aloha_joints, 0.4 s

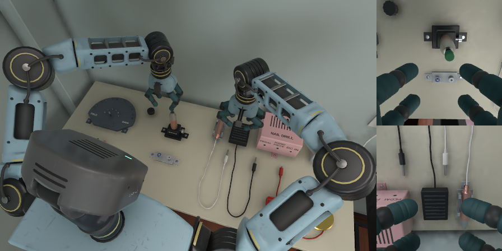R joints 133 39 -127 98 -59 80 136, 479 -191 210, 0 0 -100, 0 100 0, 35, tips 19 -25 109, 19 26 110, -19 26 110, -19 -26 110. L joints 131 15 -124 84 -48 78 -38, 491 63 222, 0 1 -100, 0 -100 -1, 39, tips 19 27 131, 19 -28 131, -19 -28 131, -19 28 131. Torso joints 617. Base. Camera -12 -194 901, 53 19 -83, 31 -95 -2
[2.290, 0.264, -2.173, 1.470, -0.836, 1.355, -0.666, 0.35, 0.019, 0.027, 0.131, 0.019, -0.028, 0.131, -0.019, -0.028, 0.131, -0.019, 0.028, 0.131, 2.323, 0.679, -2.209, 1.715, -1.026, 1.404, 2.374, 0.31, 0.019, -0.025, 0.109, 0.019, 0.026, 0.110, -0.019, 0.026, 0.110, -0.019, -0.026, 0.110, 0.617, 0.000, 0.000, 0.000]

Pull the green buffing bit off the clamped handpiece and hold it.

[2.274, 0.223, -2.196, 1.479, -0.826, 1.295, -0.645, 0.36, 0.019, 0.028, 0.131, 0.019, -0.028, 0.131, -0.019, -0.028, 0.131, -0.019, 0.029, 0.131, 2.320, 0.677, -2.208, 1.713, -1.025, 1.402, 2.374, 0.29, 0.019, -0.025, 0.109, 0.019, 0.025, 0.109, -0.019, 0.025, 0.109, -0.019, -0.025, 0.109, 0.617, 0.000, 0.000, 0.000]
